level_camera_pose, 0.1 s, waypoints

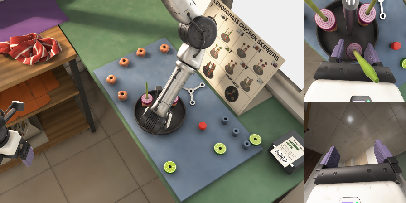R -372 823 371, 0 100 0, 99 0 -13, 94. L 36 1125 679, 19 77 61, 95 0 -30, 56. Base. Camera 1219, 0 84 55, 100 0 0
R407706343500600500599500487094 L509781420519577561595500470056 B500500500

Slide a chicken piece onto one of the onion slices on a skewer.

L509781420520577561595500469056 B500500499
